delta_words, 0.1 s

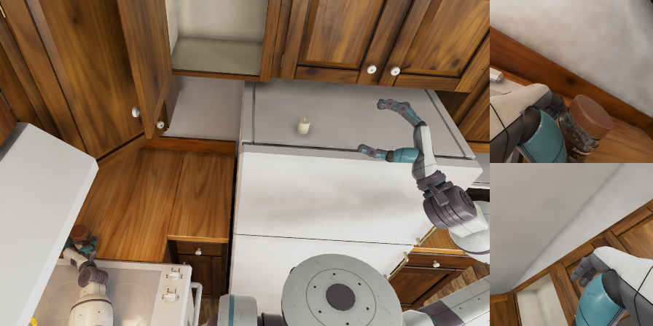R 361 516 622, -85 6 53, 36 -66 66, 100, tips 22 -2 153, 30 119 154, 6 118 154. L -628 1348 742, -3 41 91, 100 0 4, 67, tips 22 -16 153, 30 -102 154, 5 -105 154. Camera 1387, 5 73 68, 100 -7 0

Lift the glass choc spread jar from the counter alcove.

R right 0 open 1t500500500i500501500m500500500 L right 1 up 16 tipaway 0 close 15t503463492i500525496m500516497
